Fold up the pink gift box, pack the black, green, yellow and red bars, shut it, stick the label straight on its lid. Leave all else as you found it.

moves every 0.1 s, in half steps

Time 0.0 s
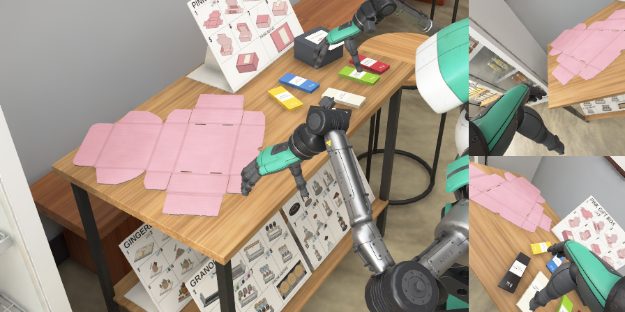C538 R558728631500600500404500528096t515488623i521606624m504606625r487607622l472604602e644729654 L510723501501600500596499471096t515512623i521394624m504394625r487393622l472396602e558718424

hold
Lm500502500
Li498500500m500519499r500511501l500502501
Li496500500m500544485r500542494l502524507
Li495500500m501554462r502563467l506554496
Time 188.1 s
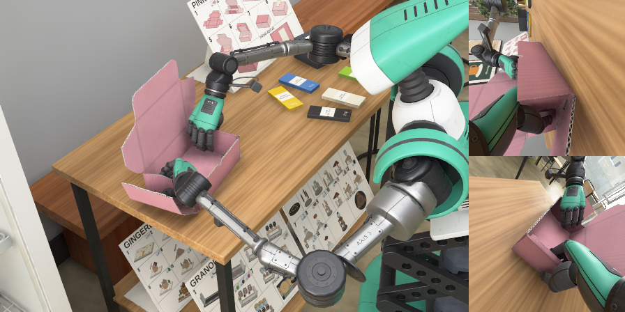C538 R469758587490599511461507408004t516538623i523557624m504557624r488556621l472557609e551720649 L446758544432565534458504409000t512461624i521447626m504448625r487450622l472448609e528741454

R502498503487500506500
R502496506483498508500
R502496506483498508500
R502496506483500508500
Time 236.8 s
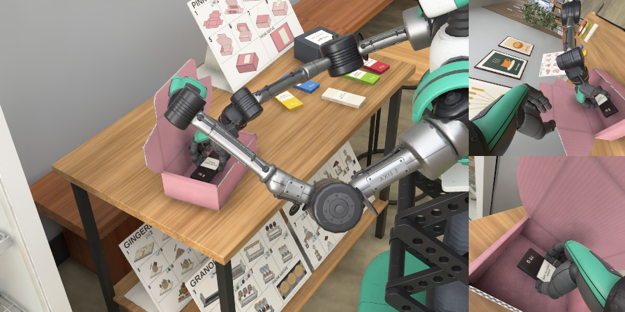C538 R471755560500600500409500542045t517518625i520579626m504578625r487578621l473574609e557706608 L461696536459579545463531412022t515472624i521435625m504435625r488433622l472432609e535706469

R502544499t500511498i500492499m500497499e499500498
R500518500t500504500i500497500m500499500e497496500
Rt500499500i500501500m500501500r500501500l500501500e498498501
R501500502t500499500i500502500m500502500r500502500l500502500
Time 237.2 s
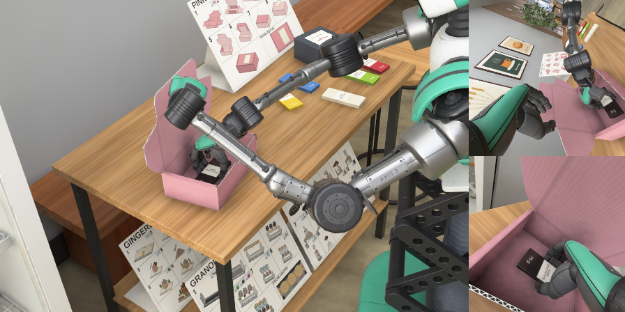C538 R471759560500600500409500542048t516517625i520580626m504579625r487578621l473575610e557706608 L461696536459579545463531412022t515472624i521435625m504435625r488433622l472432609e535706469

Rt500499500i500502500m500502500r500503500l500503500
R502500499t500498500i500502500m500503500r500503500l500503500
Rt500493500i500505500m500505500r500505500l500506500
Rt499494500i500503500m500503500r500503500
Ri500501500m500501500l500505500
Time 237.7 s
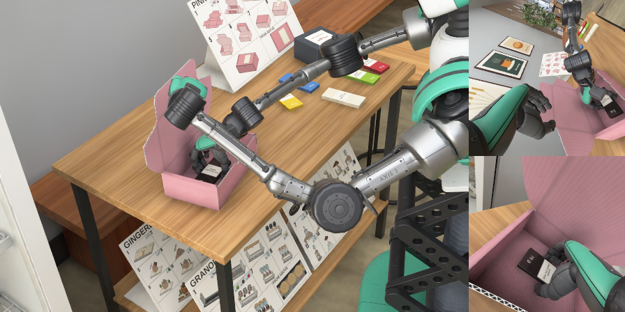C538 R471759560500600500409500542058t516511625i521584626m504584625r487584621l473582610e557706608 L461696536459579545463531412022t515472624i521435625m504435625r488433622l472432609e535706469

Rl499504500
hold
hold
R500462500
R500426500
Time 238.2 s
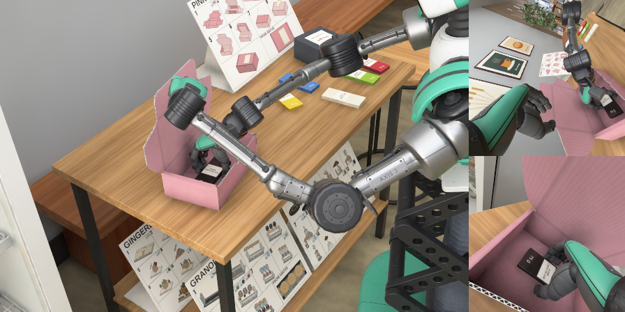C538 R471757560500600500409500542059t516510625i521584626m504584625r487584621l472586610e557706609 L461696536459579545463531412022t515472624i521435625m504435625r488433622l472432609e535706469

R500410500
R504416499502500499500
R515434490504502499500
R525458483509504498500
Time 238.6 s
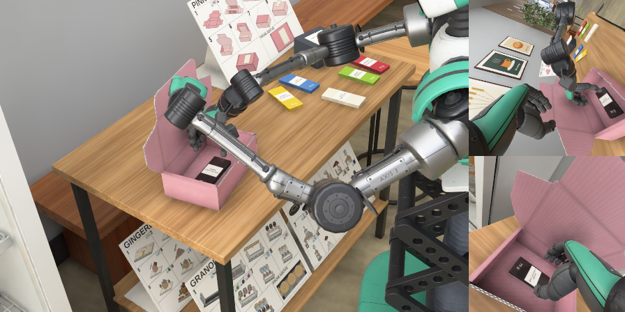C538 R472740560500600501409500542059t516510625i521584626m504584625r487584621l472586610e555700610 L461696536459579545463531412022t515472624i521435625m504435625r488433622l472432609e535706469

R520480487e494486492
R508494494
hold
hold
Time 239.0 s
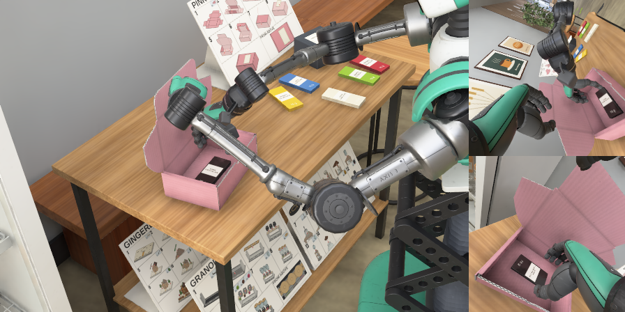C538 R474737558501600504410499543059t516510625i521584626m504584625r487584621l472586610e554698609 L461696536459579545463531412022t515472624i521435625m504435625r488433622l472432609e535706469

R502498499 L500496500
R502486499e512524480 L502486499e500498513
R502472499501500502500e526540459 L503472500e503488526
R503472500e535536444 L503468500e507480528
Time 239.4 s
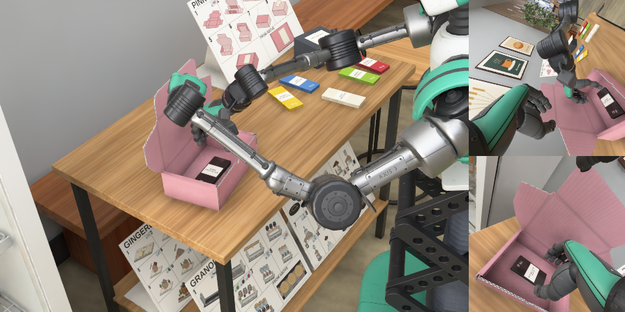C538 R474734558501600504410499543059t516510625i521584626m504584625r487584621l472586610e556702605 L461693536459579545463531412022t515472624i521435625m504435625r488433622l472432609e535705471

R503484500500502500500e533532443 L503480500e506484523
R501502502e527532453 L500500500e504500517
R500508503502500499500e513522474
hold
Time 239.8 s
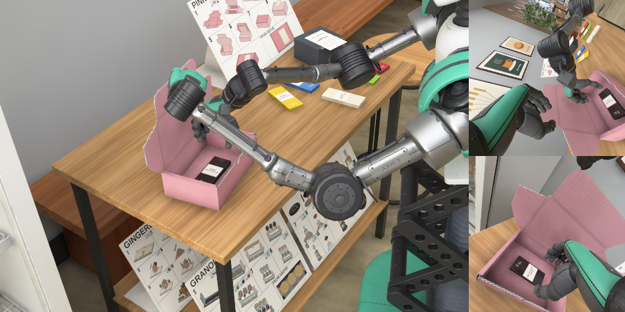C538 R475732558501600504410499544059t516510625i521584626m504584625r487584621l472586610e562708596 L462691536459579545463531412022t515472624i521435625m504435625r488433622l472432609e536703475

hold
hold
Re496494508
R499498498e487478526
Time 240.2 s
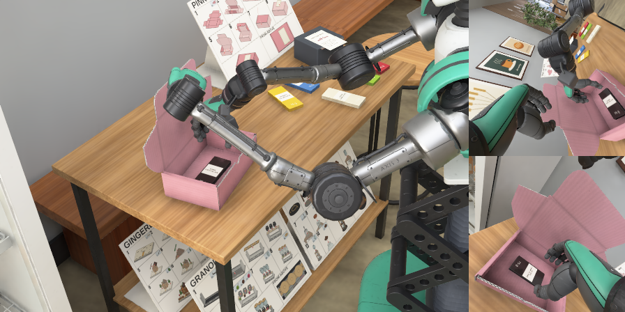C538 R475732558501600505410499544059t516510625i521584626m504584625r487584621l472586610e562707596 L461691536459579545463531412022t515472624i521435625m504435625r488433622l472432609e535703475

Re480462539
Re480454542
Re482450538
Re483444534
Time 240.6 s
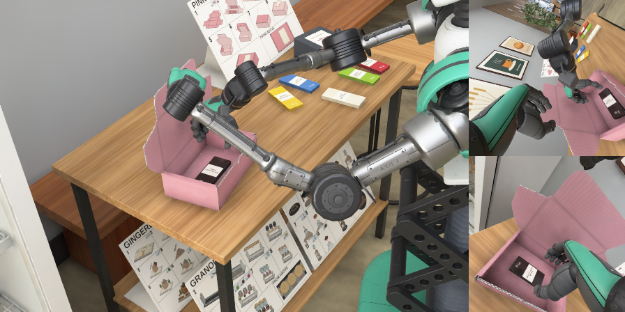C538 R474732558501600505410499544059t516510625i521584626m504584625r487584621l472586610e557698604 L461691536459579545463531412022t515472624i521435625m504435625r488433622l472432609e535703475

R502496499e484440528
Re488438523
Re490438516
Re493434511
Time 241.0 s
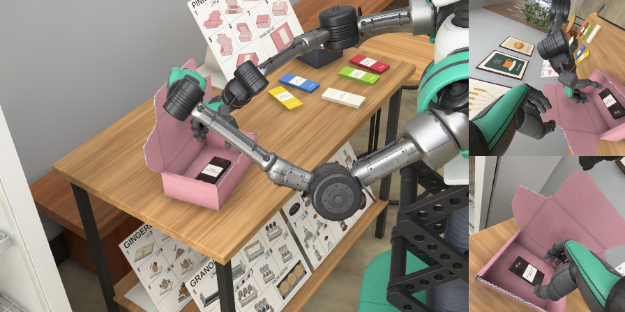C538 R474732558501600505410499544059t516510625i521584626m504584625r487584621l472586610e554685609 L461691536459579545463531412022t515472624i521435625m504435625r488433622l472432609e535703475

Re494434505
R500496500498500501500e496434501
Re498450497
hold
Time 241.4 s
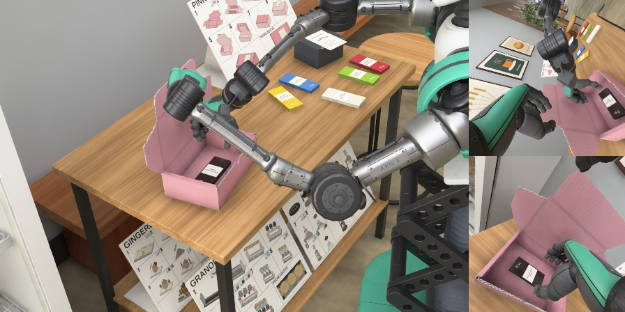C538 R474732558500600504410498544059t516510625i521584626m504584625r487584621l472586610e553672609 L461691536459579545463531412022t515472624i521435625m504435625r488433622l472432609e535703475

hold
hold
R538486513
R577472528500502497500
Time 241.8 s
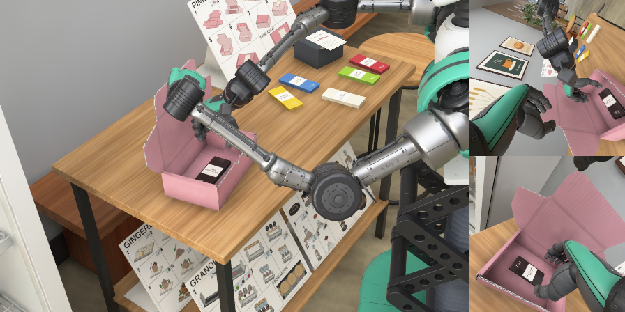C538 R477732559501600504410499544059t516510625i521584626m504584625r487584621l472586610e554671612 L461691536459579545463531412022t515472624i521435625m504435625r488433622l472432609e535703475

R590464536e521470581
R592466534500502497500l500501500e523468571
R592468534502504499500e527470566
R593468536502504499500
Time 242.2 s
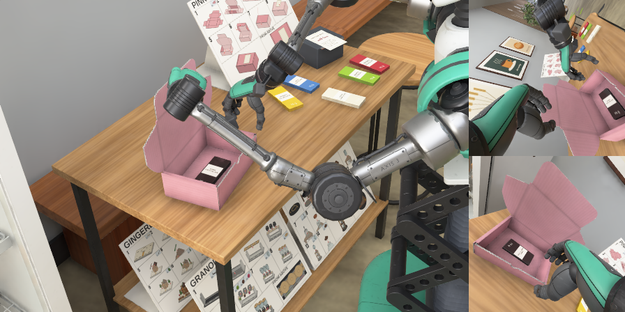C538 R497724566501600504411499546059t516510625i521584626m504584625r487584621l472587610e559665628 L461691536459579545463531412022t515472624i521435625m504435625r488433622l472432609e535703475

R594468538500506497500
R594472540499508498500r500501500
R589476544500510500500e537484555
R583482549502514499500t499499500m500501500r500501500e536484548
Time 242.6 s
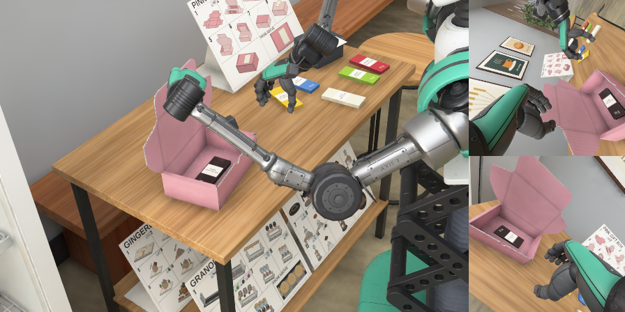C538 R516719575501600504414499550059t516510625i521584626m504584625r487584621l472587610e566661641 L461691536459579545463531412022t515472624i521435625m504435625r488433622l472432609e535703475

R564498554500522497500
R539516558499532498500i500501500r500501500l500501500
R507536556500536500500
R479548550502536499500
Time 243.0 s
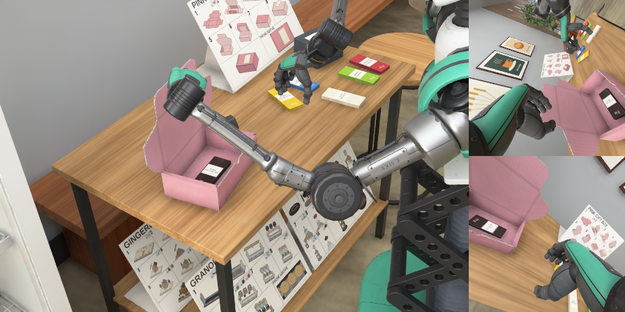C538 R525721587501600503426499567061t515509625i521585626m504585625r487585621l472588609e572663648 L461691536459579545463531412022t515472624i521435625m504435625r488433622l472432609e535703475

R465554543502536499500
R461554541501536502500
R467552545501536502500e492522493
R472548548500536500500e496520498
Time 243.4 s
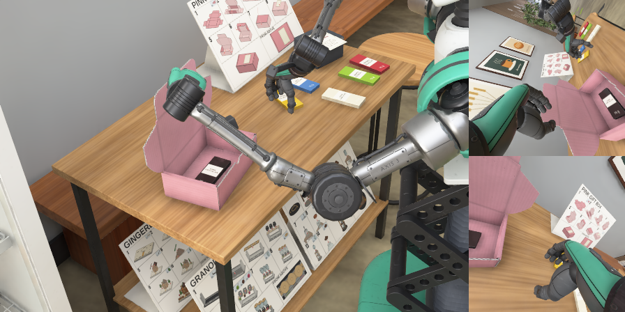C538 R517733596503600503447499585061t515509625i521585626m504585625r487585621l472588610e570669647 L461691536459579545463531412022t515472624i521435625m504435625r488433622l472432609e535703475

R482546551498534501500e500522500
R490544554500534503500t500499500i500501500m500501500r500501500
R502538560500536503500
R513536564501536502500
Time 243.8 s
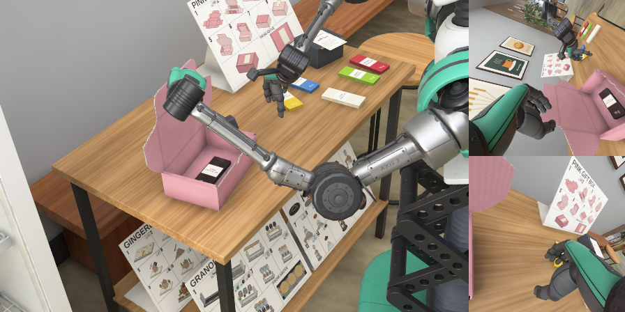C538 R514743608502600501471499596062t515509625i521585626m504585625r487586621l472588610e571674649 L461691536459579545463531412022t515472624i521435625m504435625r488433622l472432609e536703475

R525530567501536502500
R536526571500536500500l500501500
R549520574498534501500e542506540
R557516575501532502500e551500544
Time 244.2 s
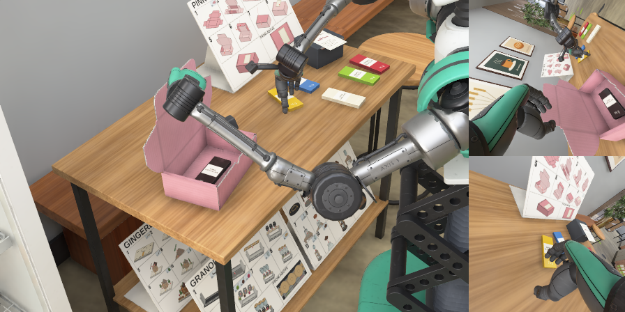C538 R522749623502600501497499600062t515508625i521586626m504586625r487586621l472589609e578677656 L461691536459579545463531412022t515472624i521435625m504435625r488433622l472432609e535703475

R564512574500532500500e558500543
R569506573500530500500t500499500m500501500l500501500
R573504572500528500500
R576502570500526500500
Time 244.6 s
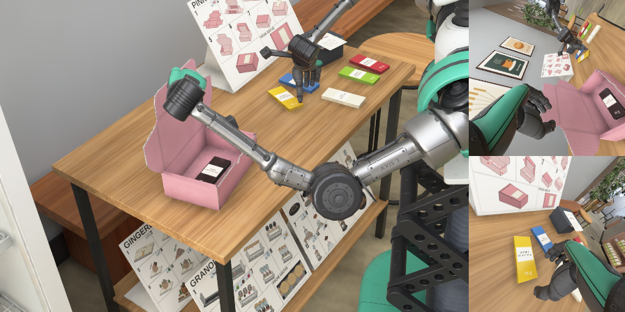C538 R536751639501600500519499598063t515508625i521586626m504586625r487586621l472589609e593678665 L461691536459579545463531412022t515472624i521435625m504435625r488433622l472432609e535703475

R577498567500524500500
R577496564500522500500
R578494563500522500500
R580494564500522500500
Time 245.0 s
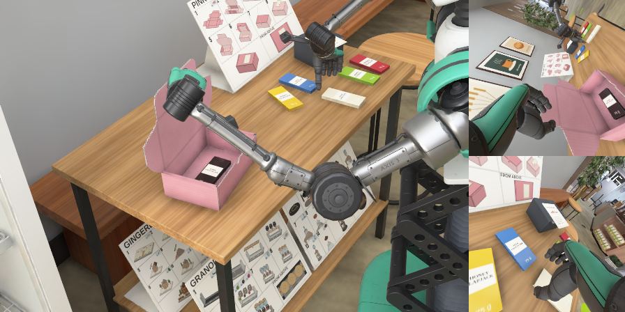C538 R553750653500600500536500593063t515508625i521586626m504586625r487586621l472589609e612677672 L461691536459579545463531412022t515472624i521435625m504435625r488433622l472432609e535703475

R581492563502520499500
R582492560502520499500i500501500r500501500
R579492557500518500500
R577496554500518500500
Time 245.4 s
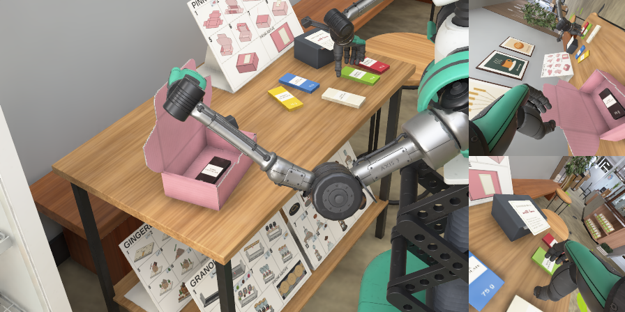C538 R570748666500600500549500587064t515508625i521586626m504586625r487587621l472589609e633676673 L461691536459579545463531412022t515472624i521435625m504435625r488433622l472432609e535703475

R559518542500514500500
R538538528500508500500
R518530513
hold
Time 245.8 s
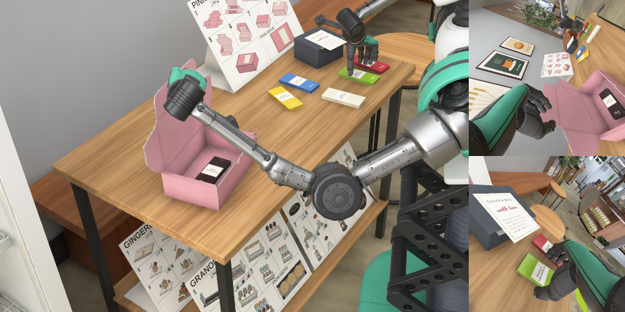C538 R579753673500600500555500583064t515508625i521586626m504586625r487587621l472589609e642675672 L461691536459579545463531412022t515472624i521435625m504435625r488433622l472432609e535703475

hold
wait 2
R500500500
R503504500
R506508501
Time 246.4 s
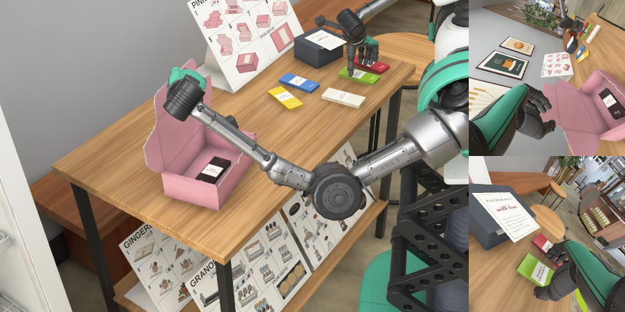C538 R579754673500600500555500583064t515508625i521586626m504586625r487587621l472589609e642675672 L461691536459579545463531412022t515472624i521435625m504435625r488433622l472432609e535703475

R506510501502500499500
R506510501
R506508501
R504510499
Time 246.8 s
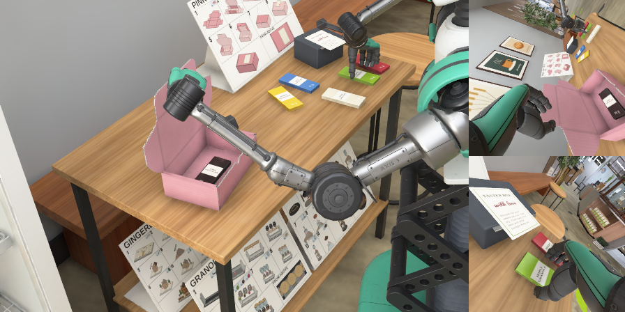C538 R581756673501600500555499583064t515508625i521586626m504586625r487587621l472589609e642676672 L461691536459579545463531412022t515472624i521435625m504435625r488433622l472432609e535703475

R502510499
R500510500
R500510500
R500512500
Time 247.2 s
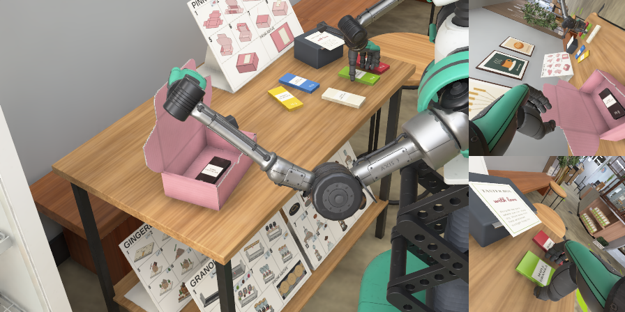C538 R581759673501600500555499583064t515508625i521586626m504586625r487587621l472589609e641676672 L461691536459579545463531412022t515472624i521435625m504435625r488433622l472432609e535703475

R500510500
R500510500
R502510499
R500500500
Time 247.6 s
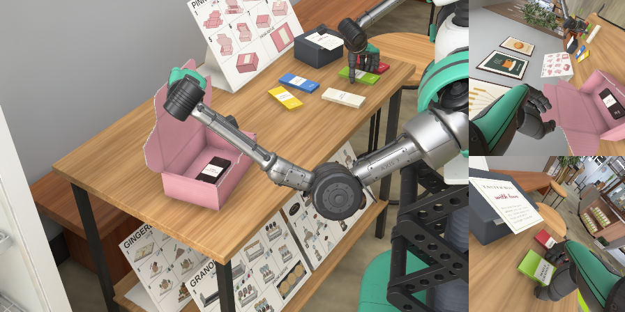C538 R581760673500600500555500583064t515508625i521586626m504586625r487587621l472589609e640676672 L461691536459579545463531412022t515472624i521435625m504435625r488433622l472432609e535703475

hold
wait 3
Rt501499499
Ri500501499m500499500r500499500
R503498500t501500500i500501500r500498500l500498500
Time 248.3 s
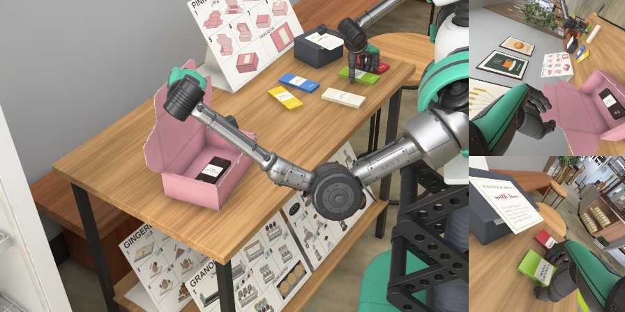C538 R581760673500600500555499583065t515507624i521587625m504586625r487587621l472589609e640676672 L461691536459579545463531412022t515472624i521435625m504435625r488433622l472432609e535703475

Rt500508500i500496500m500497500r500496500l500497500
R500498500t500513500i500493500m500496500l500497499
R500498500t500515499i500492499m500495499
R500498500t500498500i500499500m500498500r500499500l499501499
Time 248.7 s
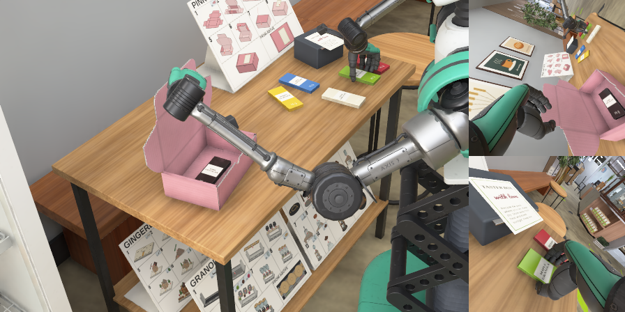C538 R581760673501600500555499583049t515518624i521581625m504582625r487583621l473583610e640676672 L461691536459579545463531412022t515472624i521435625m504435625r488433622l472432609e535703475

hold
Rt500497500i501500500m500497500r500497500l500496500
Rt500499500m500495500r500491500l500490500
Rm500495500r500495500
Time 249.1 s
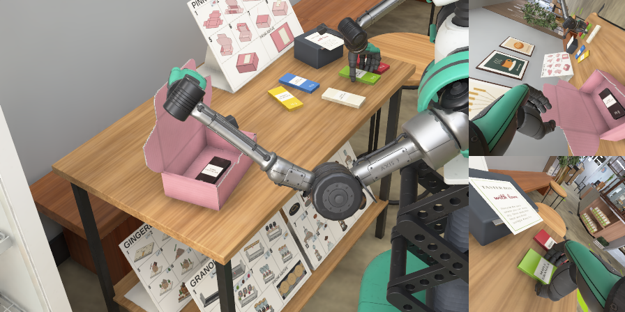C538 R581760673500600500555499583052t515514624i521581625m504579625r487579622l473579610e640676672 L461691536459579545463531412022t515472624i521435625m504435625r488433622l472432609e535703475

Rm500495500r500495500l500497500
Rm500495500r500496500l500498500
Rt500502500i499499500m500501500r500497500l500500499
Rt500509500i499496500m500500499r500499500
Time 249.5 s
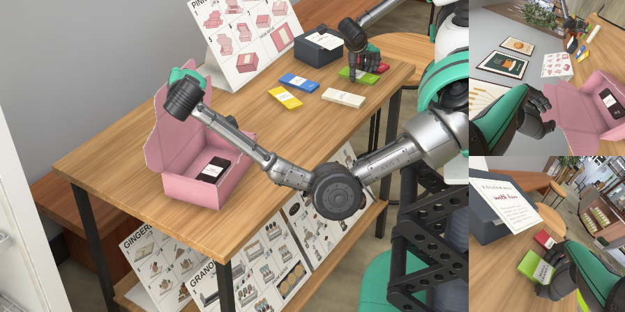C538 R581760673500600500555499583051t515512624i521581625m504575625r487574622l473575609e640676672 L461691536459579545463531412022t515472624i521435625m504435625r488433622l472432609e535703475

Rt500514499i499493500m500498499l500501500
R500490500t500515498i500493499r500498500
R499456498t500515497i500493499m500494499l500499500
R492434493500498500500t500514498i500493499m500493499r501496499l500497500
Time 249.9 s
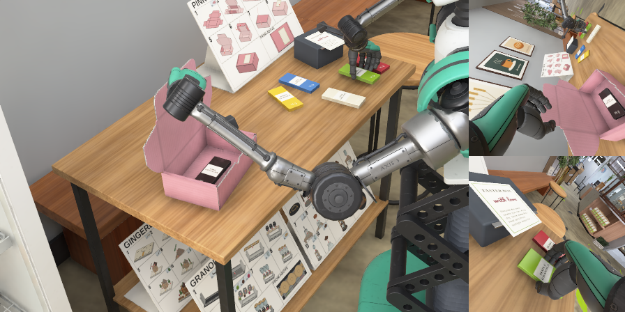C538 R581756673501600500555499583045t516517624i521578625m504576625r487575622l473576609e642675672 L461691536459579545463531412022t515472624i521435625m504435625r488433622l472432609e535703475

R469458474500492500500
R442496459500482500500
R418510458499474498500
R406506462499468498500
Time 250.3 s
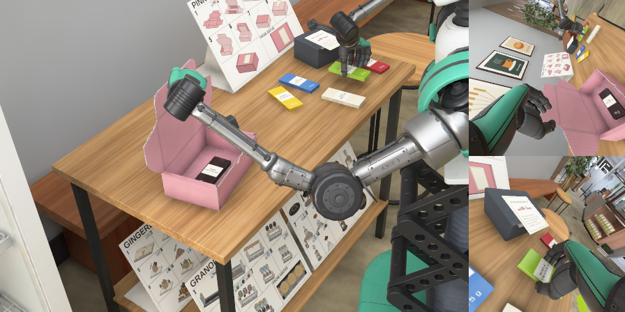C538 R570752666501600500545499589044t516517624i521577625m504575625r488574621l473573609e632677673 L461691536459579545463531412022t515472624i521435625m504435625r488433622l472432609e536703475

R406494465500464500500
R410482467500464503500
R411476466500464503500e437496494
R414476463500462500500e437492492
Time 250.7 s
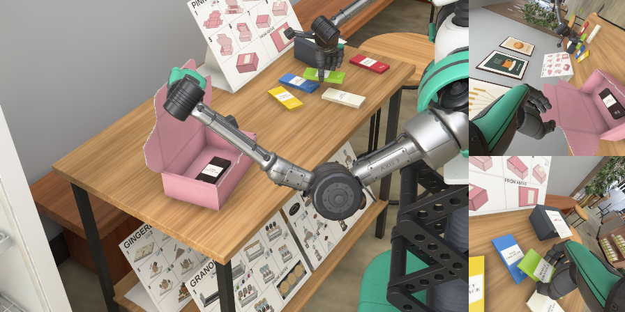C538 R550750659501600500520500598044t516517624i521577625m504575625r488574621l473573609e616678673 L461691536459579545463531412022t515472624i521435625m504435625r488433622l472432609e535703475

R415474458500462500500
R417474451498464501500
R419474444500464503500
R423476439501464502500
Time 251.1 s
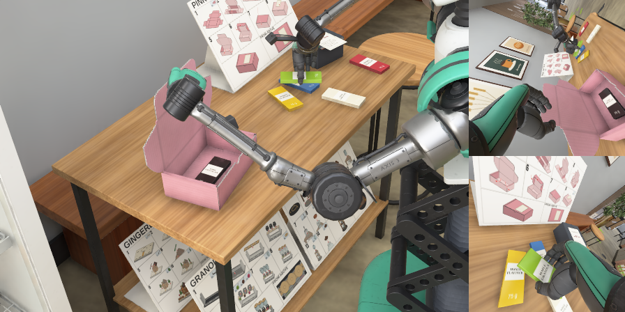C538 R532744648501600500492500600044t516517624i521577625m504575625r488574621l473573609e603677670 L461691536459579545463531412022t515472624i521435625m504435625r488433622l472432609e535703475

R425478435500464500500e436490474
R427478431498464501500e439488472
R428480427498466501500e438492468
R432484421500466500500t498514498r500498500e441496465
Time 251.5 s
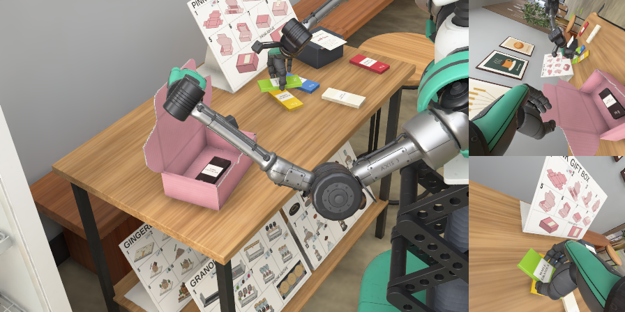C538 R516740634501600500466500594044t516517624i521577625m504575625r488574621l473573609e589675663 L461691536459579545463531412022t515472624i521435625m504435625r488433622l472432609e535703475

R433484420501468502500e439494459
R437486418500468503500
R440490415498470501500
R440490415498470501500
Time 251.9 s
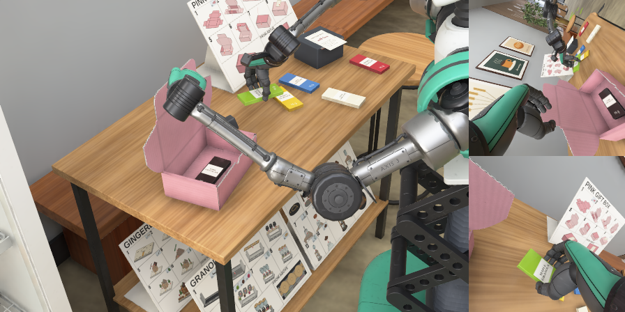C538 R502738616501600500445500583045t515517624i521577625m504575625r488574622l473573609e576675654 L461691536459579545463531412022t515472624i521435625m504435625r488433622l472432609e535703475

R443492413500472500500e449498446
R444494411498472501500e452496443
R447494412498472501500e455498441
R449494410500474503500e460502437
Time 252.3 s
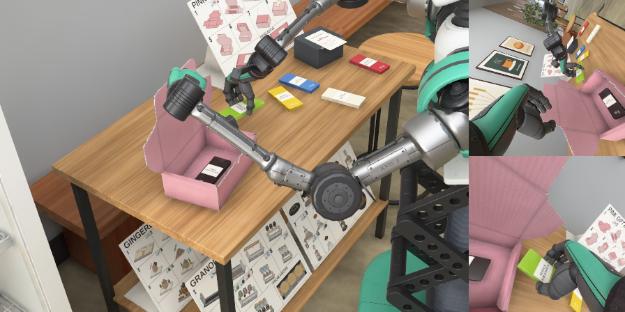C538 R490737597501600500428501570045t515517624i521577625m504575625r488574622l473573609e566675642 L461691536459579545463531412022t515472624i521435625m504435625r488433622l472432609e535703475

R449496410500474503500t500514498e461504432
R449498408498474501500e464504429
R452502408500474500500e467506427
R452500408500476500500e473506422
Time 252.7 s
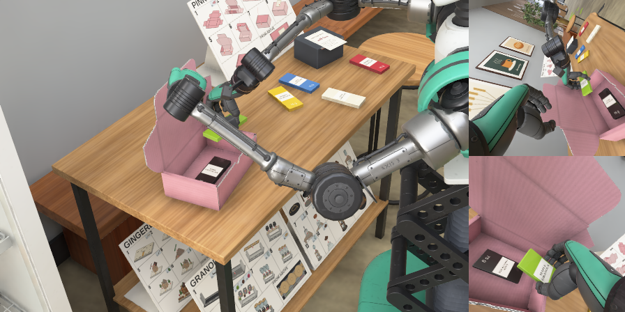C538 R480736579501600500418501557045t515517624i521577625m504575625r488574622l473573609e558676626 L461691536459579545463531412022t515472624i521435625m504435625r488433622l472432609e535703475

R452500408500476503500e478508418
R459500417500478503500e482508423
R478500451
R492498483498496501500
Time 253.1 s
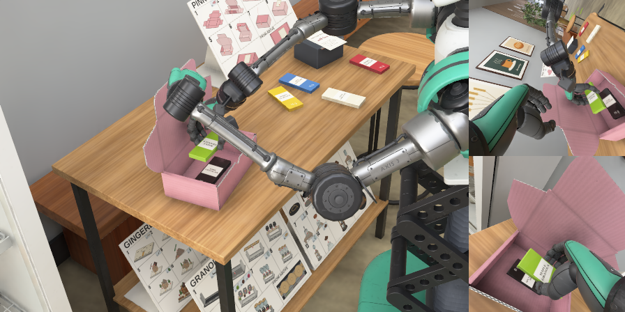C538 R471737560501600501409501542045t515517624i521577625m504575625r488574622l473573609e554677610 L461691536459579545463531412022t515472624i521435625m504435625r488433622l472432609e535703475

R498498501
hold
hold
R500504500
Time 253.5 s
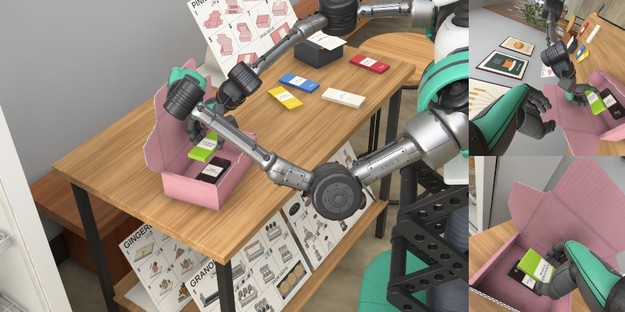C538 R470736560500600500409500542045t515517624i521577625m504575625r488574622l473573609e554677611 L461691536459579545463531412022t515472624i521435625m504435625r488433622l472432609e535703475

R500532500
R501562502500502500500t501515498m501494499r499497499
R500574503
R500572503e507548487
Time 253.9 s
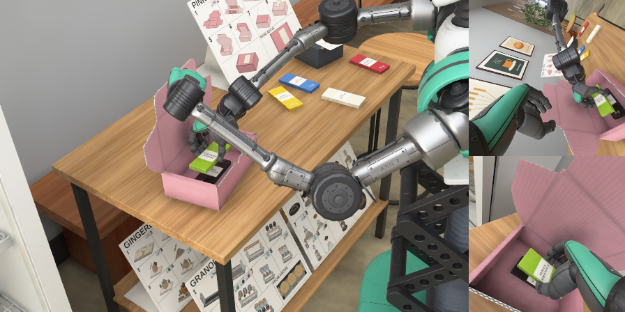C538 R470747561501600500409501542044t516517625i521577625m504575625r487573621l473573609e554683609 L461691536459579545463531412022t515472624i521435625m504435625r488433622l472432609e535703475

R500556500e508548488
R502538499t500511499i500495500m500495499r500499500e507538492
R502518499501500502500t500504500i500498500m500498500e503522498
Rt500499500i500501500m500501500r500501500l500501500e503508500
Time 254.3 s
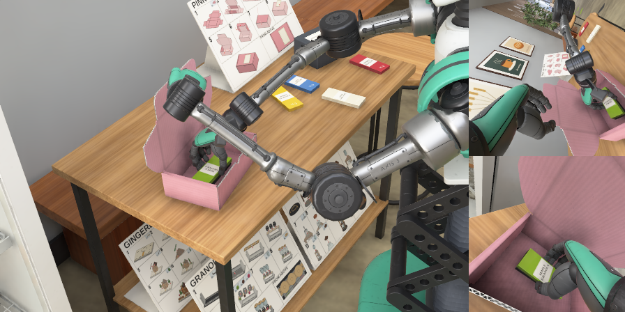C538 R470756560500600500409500542045t516516625i521577625m504575626r487573621l473573609e555691607 L461691536459579545463531412022t515472624i521435625m504435625r488433622l472432609e535703475

R501500502t500499500m500502500r500502500l500502500
Rt500499500i500502500m500502500r500502500l500503500
Rt500498500i500503500m500503500r500503500l500503500
Rt500495500i500506500m500506500r500507500l500507500
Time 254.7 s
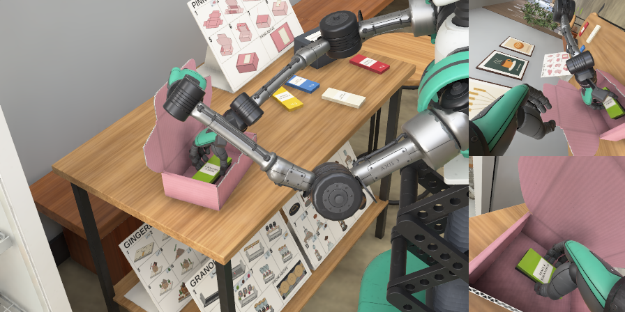C538 R470756561500600500409500542052t516513625i521580625m504579626r486577621l473577609e556691607 L461691536459579545463531412022t515472624i521435625m504435625r488433622l472432609e535703475

Rt499495500r501508500l500510500
Rt499497499i500502500
hold
Rt499501500
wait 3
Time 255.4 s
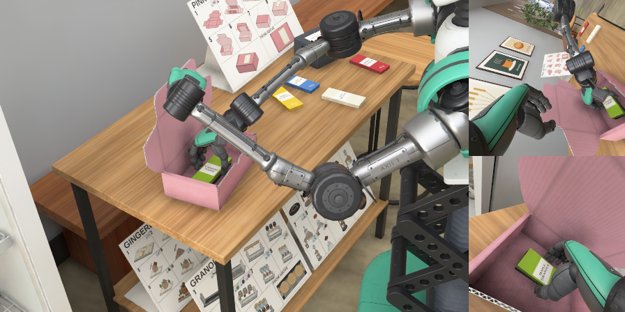C538 R470756561500600500409500542058t515510625i521584625m504583626r487584621l473586609e556691607 L461691536459579545463531412022t515472624i521435625m504435625r488433622l472432609e535703475

R500458500
R500418500
R505406503500498500500
R513420513500496500500t500499500e499460537
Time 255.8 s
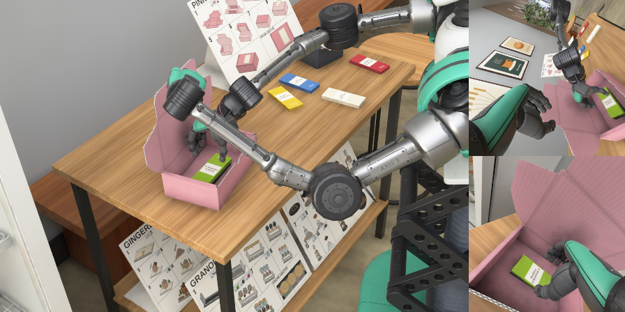C538 R471743561500600500409500542058t515510625i521584625m504583626r487584621l473586609e555686611 L461691536459579545463531412022t515472624i521435625m504435625r488433622l472432609e535703475

R530448537500486500500
R549480561499474498500m500501500r500501500
R558498576499470498500
R561506579499470498500i500501500l500501500
